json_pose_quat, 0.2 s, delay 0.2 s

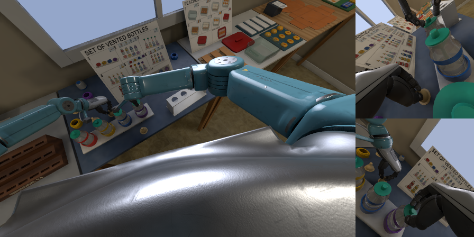R 465 109 138, 0 0 -100, 95 33 0, 26, tips 15 25 124, 21 66 125, 4 66 126. L 509 280 41, 0 0 -100, -76 65 0, 5, tips 15 -35 125, 21 -54 126, 4 -54 125. Base. Camera 96 -15 644, 41 -10 -91, -25 -97 0
{"right": {"position": [0.465, 0.109, 0.138], "rotation": [0.000, -0.581, -0.814, 0.000], "gripper": 0.026, "thumb": [0.015, 0.025, 0.124], "index": [0.021, 0.066, 0.125], "middle": [0.004, 0.066, 0.126]}, "left": {"position": [0.509, 0.280, 0.041], "rotation": [0.002, 0.416, -0.909, 0.000], "gripper": 0.005, "thumb": [0.015, -0.035, 0.125], "index": [0.021, -0.054, 0.126], "middle": [0.004, -0.054, 0.125]}, "base": [0.000, 0.000, 0.000]}

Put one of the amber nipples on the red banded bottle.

{"right": {"position": [0.461, 0.110, 0.149], "rotation": [0.000, -0.574, -0.819, 0.000], "gripper": 0.025, "thumb": [0.015, 0.026, 0.125], "index": [0.021, 0.067, 0.125], "middle": [0.004, 0.067, 0.126]}, "left": {"position": [0.508, 0.284, 0.055], "gripper": 0.000, "thumb": [0.016, -0.043, 0.123], "index": [0.021, -0.052, 0.124], "middle": [0.004, -0.052, 0.124]}}
